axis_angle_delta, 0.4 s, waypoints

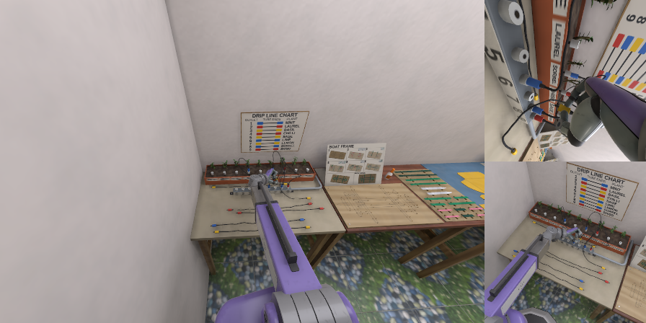R 699 -243 117, -17 -87 -47, 98 -18 -1, 0, tips 18 36 105, 19 57 103, 7 32 70, -8 29 64, -17 31 56. Base. Camera 39 151 893, 74 -17 -65, -23 -97 0

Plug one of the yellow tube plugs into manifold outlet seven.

position: 0.0 -0.1 -4.4; rotation: -0.97 0.17 0.15 4.6; gripper: 0.0; thumb: 0.3 2.2 -1.8; index: 0.4 -2.0 -1.6; middle: 0.0 0.0 0.0; ring: 0.0 0.0 -0.1; little: 0.1 0.0 0.0
base: 0.0 0.0 0.0
